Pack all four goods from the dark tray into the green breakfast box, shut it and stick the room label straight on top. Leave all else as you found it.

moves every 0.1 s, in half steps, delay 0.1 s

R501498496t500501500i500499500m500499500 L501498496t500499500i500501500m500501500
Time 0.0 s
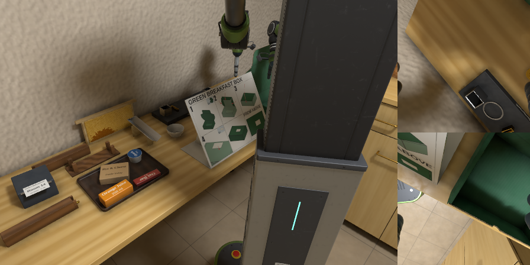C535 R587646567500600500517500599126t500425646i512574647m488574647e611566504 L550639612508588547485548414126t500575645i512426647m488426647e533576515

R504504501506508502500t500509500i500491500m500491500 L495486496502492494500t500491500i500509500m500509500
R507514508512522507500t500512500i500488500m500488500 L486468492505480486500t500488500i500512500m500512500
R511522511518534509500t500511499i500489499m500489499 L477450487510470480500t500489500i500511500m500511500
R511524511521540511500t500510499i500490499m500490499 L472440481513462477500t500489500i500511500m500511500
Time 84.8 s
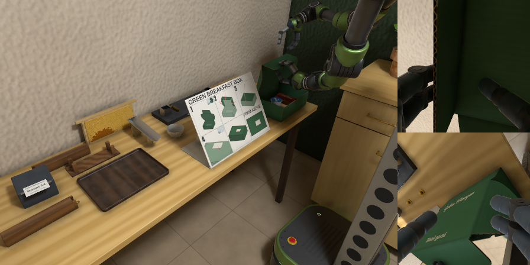C535 R621628655460588476589544514057t500463645i512536647m488536646e684579588 L604643602432469567478595522034t500524645i512473647m488473647e627593493

Li500507498m500507498
Lm500508498
Li500507498
Li500507499
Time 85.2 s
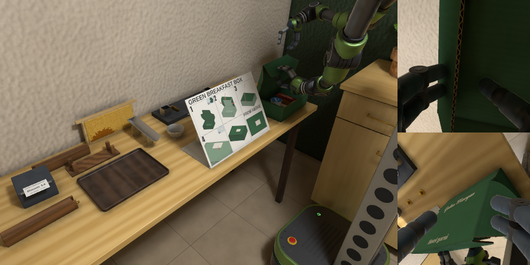C535 R621629655460588476589544514057t500463645i512536647m488536646e684579588 L603649603433468567478595522032t500524645i512475647m488475647e629589502

Li500507499m500507499
hold
Lm500507499
L496496498
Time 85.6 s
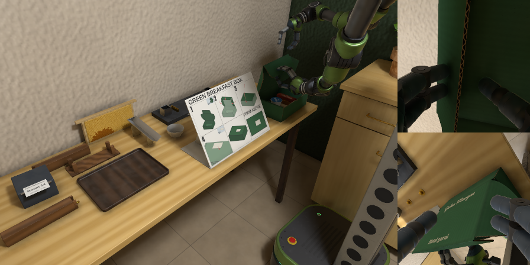C535 R621629655460588476589544514057t500463645i512536647m488536646e684579588 L603649603433469567478595522030t500524645i512477647m488477647e629589502

L492470502m500506498
L486440508
L488418500
L503412476
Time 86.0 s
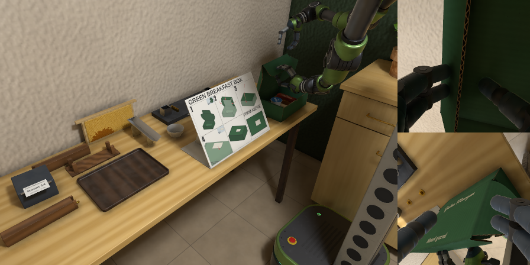C535 R621629655460588476589544514057t500463645i512536647m488536646e684579588 L602645604432469567478595522027t500524645i512480646m488480646e627593494

L520420445i500502499m500502499
L540434417i500500499m500501500
L542446411502498494500t500507500i500490501m500492501
L530454429507494480500t500513500i500482501m500483501
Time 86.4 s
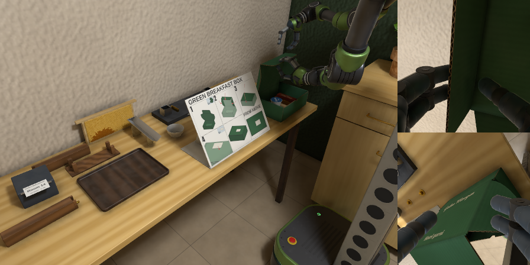C535 R621629655460588476589544514057t500463645i512536647m488536646e684579588 L606633597432470567479595522026t500524645i512481645m488482645e624599477

L515458456513488468500t500512500i500484501m500483501
L503460476517486458500
L500462486517486454500
L500462490519486451500
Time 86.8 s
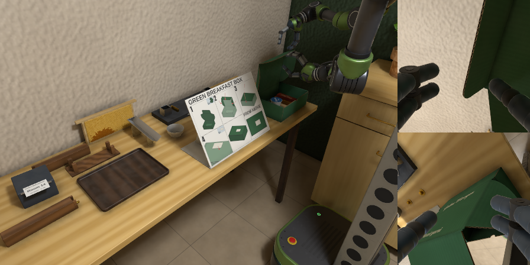C535 R621628655460588476589544514057t500463645i512536647m488536646e684579588 L608627589424478562494596527055t500537645i512465646m488465647e623600471

L500462492519486451500
L498462492519486451500
L496464492517486452500
L494466494517488452500
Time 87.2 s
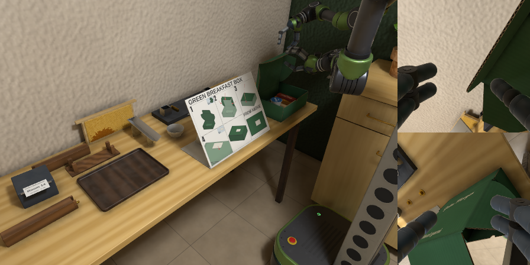C535 R621629655460588476589544514057t500463645i512536647m488536646e684579588 L608622588416493554516592536057t500537645i512464646m488464646e622600470

L492466494517488452500
L490468496517486452500
L488470496515486452500
L486472498515486452500
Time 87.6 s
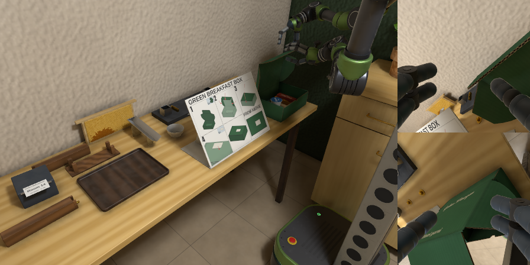C535 R621629655460588476589544514057t500463645i512536647m488536646e684579588 L606618588413512549536581545057t500537645i512464646m488464646e622600470

L482476499515486452500
L478478499515484452500
L476480499515484450500
L474482501513484450500
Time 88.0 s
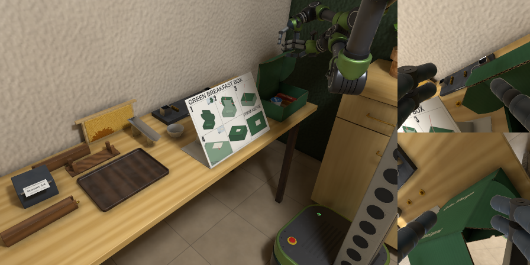C535 R621629655460588476589544514057t500463645i512536647m488536646e684579588 L604615588415531543552566555057t500537645i512464646m488464646e621600471

L472484501513484450500
L470488503513484452500
L468490503513484452500
L464494503513484452500
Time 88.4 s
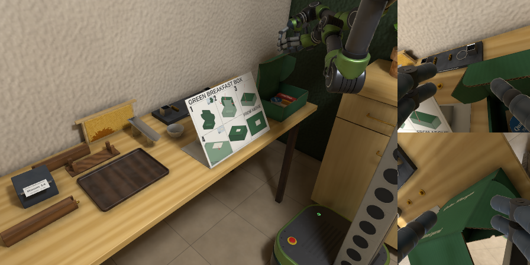C535 R621629655460588476589544514057t500463645i512536647m488536646e684579588 L599613588423550539562546563057t500537645i512464646m488464646e620600473

L462496503513482452500
L460500505511482452500
L458502505511482452500
L456504505511482452500
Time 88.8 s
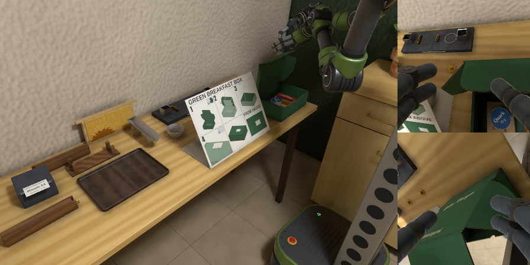C535 R621629655460588476589544514057t500463645i512536647m488536646e684579588 L594613589434566536565525572057t500537645i512464646m488464646e618599475

L454506505511482450500
L454510505511482450500
L452514505509482450500
L452516503509482452500
